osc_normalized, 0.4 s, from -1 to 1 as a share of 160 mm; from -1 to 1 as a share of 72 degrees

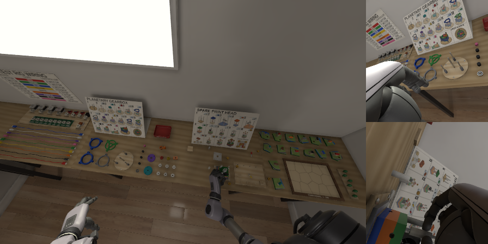R 254 -332 85, 17 -97 -19, 97 13 21, 1, tips 15 34 109, 22 55 110, 5 45 64, -12 43 56, -28 40 52. L 369 320 271, 0 0 -100, -100 0 0, 96, tips 15 12 123, 26 -105 124, 5 -106 125, -16 -106 122, -40 -102 103. Base. Head -28 58. Camera 221 -32 961, 47 -25 -85, -47 -88 0

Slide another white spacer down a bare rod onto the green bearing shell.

[-0.002, -0.003, 0.192, 0.000, 0.000, 0.000, 0.75, 0.000, -0.038, 0.000, 0.007, 0.060, 0.001, 0.000, -0.003, 0.034, -0.001, -0.010, 0.035, 0.000, -0.009, 0.025, 0.000, 0.000, 0.000, 0.000, 0.000, 0.000, -1.00, 0.000, 0.000, 0.000, 0.000, 0.000, 0.000, 0.000, 0.000, 0.000, 0.000, 0.000, 0.000, 0.000, 0.000, 0.000, 0.000, 0.000, 0.000, 0.000, 0.000]
